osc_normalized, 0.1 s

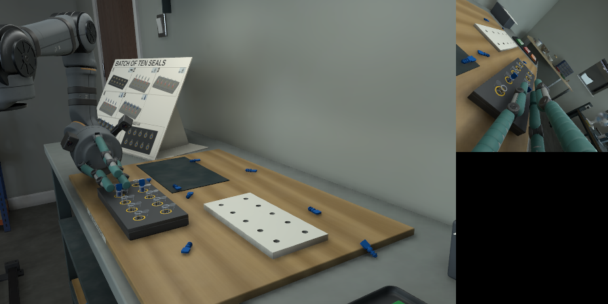R 373 -97 60, 0 -99 -13, 2 -13 99, 18. Base. Camera 223 -794 278, 47 85 -25, 87 -49 -4

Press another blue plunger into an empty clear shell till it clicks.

[0.000, 0.000, 0.025, 0.000, 0.000, 0.000, 0.72, 0.000, 0.000, 0.000]
